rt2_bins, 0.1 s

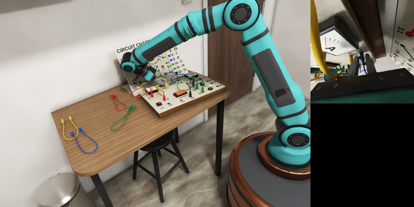R 475 524 819, 7 -70 -71, 99 10 0, 20. Base. Camera -513 671 1298, 85 -8 -52, -18 -97 -15

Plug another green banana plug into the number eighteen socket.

0 127 137 142 128 128 128 208 128 128 128
